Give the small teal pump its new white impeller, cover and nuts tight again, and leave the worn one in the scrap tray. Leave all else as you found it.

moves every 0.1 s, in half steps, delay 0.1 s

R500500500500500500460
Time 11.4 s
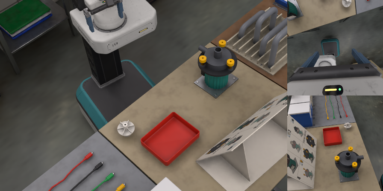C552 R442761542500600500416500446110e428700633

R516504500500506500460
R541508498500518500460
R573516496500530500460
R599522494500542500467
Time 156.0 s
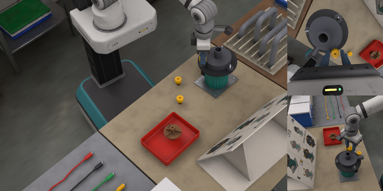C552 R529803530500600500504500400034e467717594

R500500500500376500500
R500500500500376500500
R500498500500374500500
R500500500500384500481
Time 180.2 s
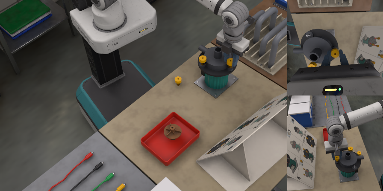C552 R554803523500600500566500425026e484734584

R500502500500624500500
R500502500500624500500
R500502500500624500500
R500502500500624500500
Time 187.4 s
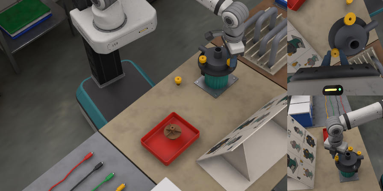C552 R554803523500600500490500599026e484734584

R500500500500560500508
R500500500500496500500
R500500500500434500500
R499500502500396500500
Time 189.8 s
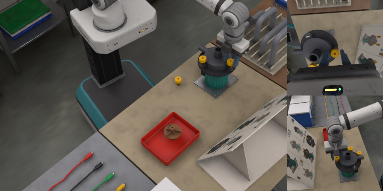C552 R554803523500600500579500438034e485735584

R500500500500440500500
R499500502500504500500
R500498500500566500500
R500498500498606499500
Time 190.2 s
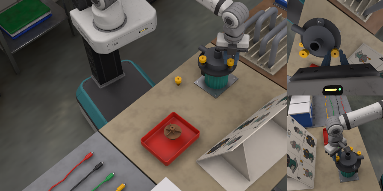C552 R554803523500600501598500479026e485735584

R500500500498622499500
R500500500500626500500
R500500500500626500500
R500500500500626500500
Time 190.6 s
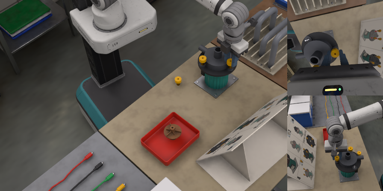C552 R554803523500600500552500415026e484734584

R500500500500624500500
R500500500500626500500
R500500500500626500500
R500500500500626500500
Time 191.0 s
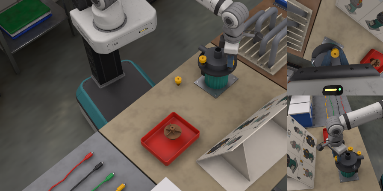C552 R554803523500600500466500406026e484734584

R500500500500624500500
R500500500500626500500
R500500500500626500500
R500500500500626500500
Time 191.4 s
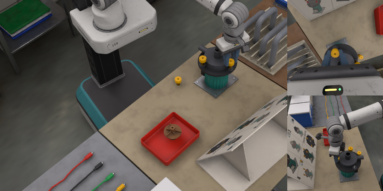C552 R554803524500600500405500468026e484734584

R500500500500624500500
R500500500500624500500
R500500500500626500500
R500500500500626500500
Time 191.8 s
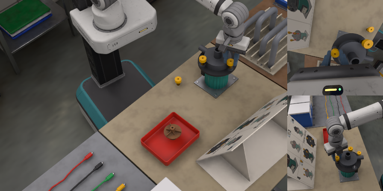C552 R554803524500600500416500554026e484734584

R500500500500626500500
R500500500500626500500
R500500500500626500500
R500500500500616500500
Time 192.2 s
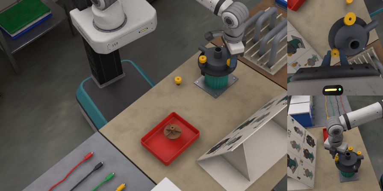C552 R554803523500600500490500600026e484734584

R500500500500576500500
hold
hold
R500500500500500500500
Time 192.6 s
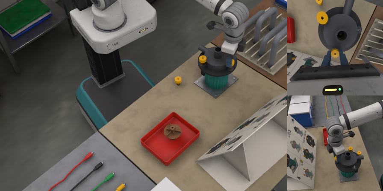C552 R554803523500600500544500590026e485734584

R500500500500498500510
R500500500500484500509
R500500500500464500500
R500500500500428500500
R500498500500396500500
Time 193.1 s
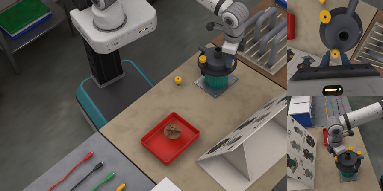C552 R554803523500600500534500594035e485734584

R500498500500380500500
R500500500500376500500
R499500502500374500500
R499500502500374500500
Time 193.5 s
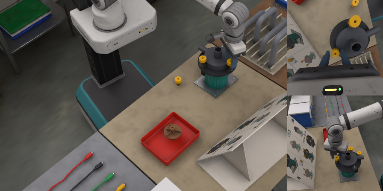C552 R554803523500600500456500590035e485735584

R500498500500374500500
R500498500500374500500
R500500500500374500500
R499500502500376500500
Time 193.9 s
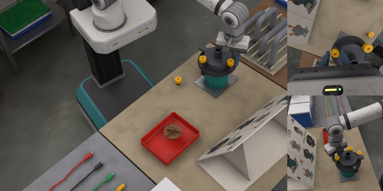C552 R554803523500600500402500521035e484734584

R500500500500376500500
R500498500500374500500
R500498500499374502500
R499498502499374502500
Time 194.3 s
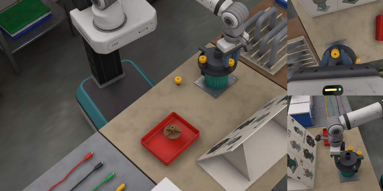C552 R554803523501600500416501446035e484734584

R500500500500376500500
R500500500502376501500
R500500500500374500500
R500500500500374500500
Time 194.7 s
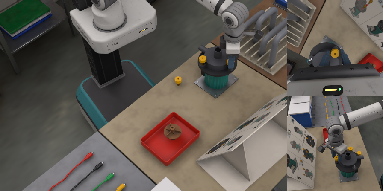C552 R554803523500600500501500400035e485735584

R499498502500374500500
R500500500500376500500
R500500500500376500500
R500500500500374500500
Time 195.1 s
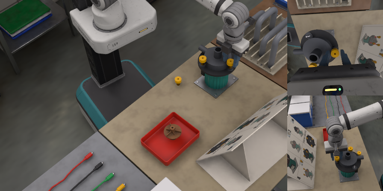C552 R554803523500600500579500438035e485734584

R500500500500374500500
R500500500500386500481
R500500500500440500500
R499498502500504500500
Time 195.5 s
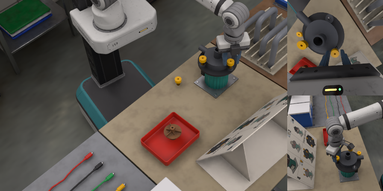C552 R554803523500600500598500521035e485735584

R499500502500566500500
R500500500498604499500
R500500500500622500500
R500498500500626500500
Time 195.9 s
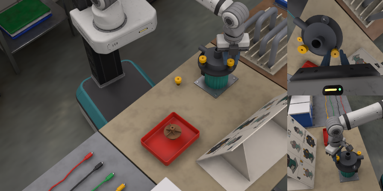C552 R554803523500600500599500487027e485734584

R500498500500626500500
R500498500500626500500
R500498500500626500500
R500498500500626500500
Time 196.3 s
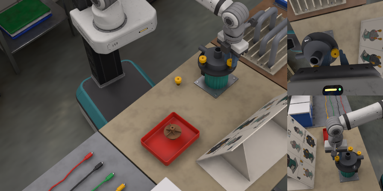C552 R554803523500600500552500415026e485734584

R500498500500624500500
R500498500500624500500
R500498500500626500500
R500498500500626500500
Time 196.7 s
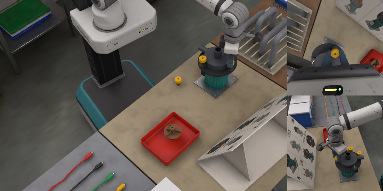C552 R554803523500600500466500406026e484734584

R500498500500626500500
R500498500500626500500
R500498500500626500500
R500498500500624500500
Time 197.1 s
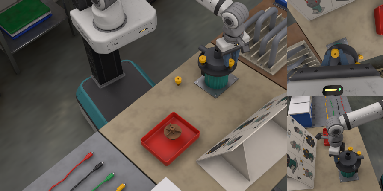C552 R554803523500600500405500468026e484734584

R500498500500624500500
R500498500500626500500
R500498500500626500500
R500498500500626500500
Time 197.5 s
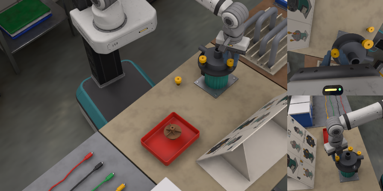C552 R554803523500600500416500554026e484734584

R500498500500626500500
R500498500500626500500
R500498500500624500500
R500498500500616500500
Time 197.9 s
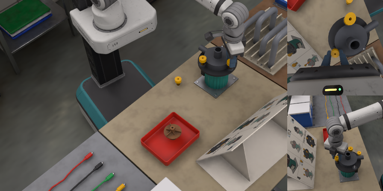C552 R554803523500600500490500600026e484734584

R500498500500576500500
R500498500500532500500
hold
hold
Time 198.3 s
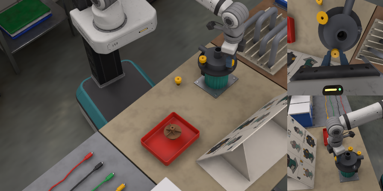C552 R554803523500600500545500589026e484734584

R500498500500484500510
R500498500500462500508
R500498500500428500500
R500498500500398500500
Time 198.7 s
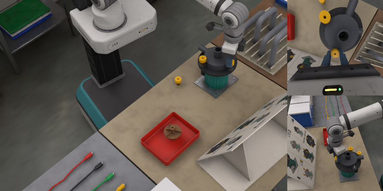C552 R554803523500600500534500594028e484734584

R500500500500382500500
R500500500500380500500
R499500502502380501500
R499500502502380501500
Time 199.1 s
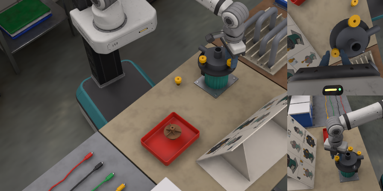C552 R554803523500600500458500591034e484734584

R500500500500380500500
R500500500500380500500
R500500500500378500500
R500500500500378500500
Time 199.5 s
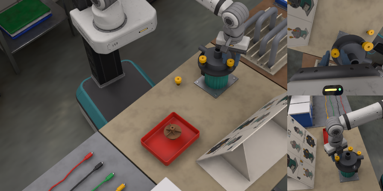C552 R554803523500600500404500527034e485734584

R500500500500380500500
R499498502500380500500
R500500500500380500500
R500500500500380500500
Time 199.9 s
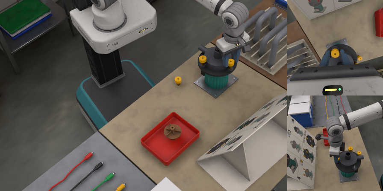C552 R554803523500600500417500444034e484734584

R500500500500378500500
R499498502500378500500
R499498502500380500500
R500500500500380500500
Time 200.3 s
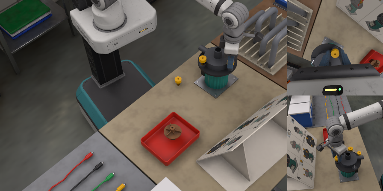C552 R554803523500600500489500401034e484734584

R500500500499380502500
R500500500499380502500
R500498500500378500500
R500500500500378500500
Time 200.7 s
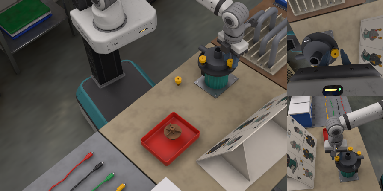C552 R554803523500600500568500427034e485734584

R500500500500380500500
R499500502500380500500
R500498500500380500500
R500498500500390500481
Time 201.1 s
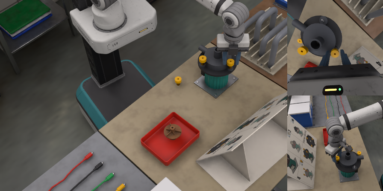C552 R554803524500600500600500504034e485734584

R500500500500442500500
R500500500500506500500
R500500500500566500500
R500498500500600500500
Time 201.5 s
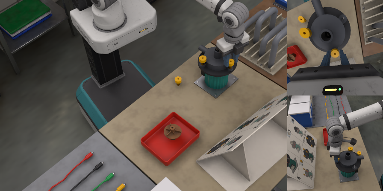C552 R554803523500600500589500545027e485734584

R500498500500616500500
R500498500500620500500
R500498500500622500500
R500498500500622500500
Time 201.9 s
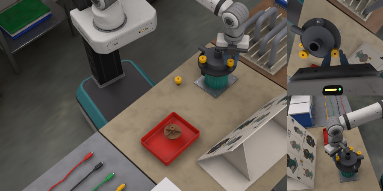C552 R554804523500600500595500470026e485735584

R500498500500622500500
R500498500500620500500
R500498500500620500500
R500498500500620500500
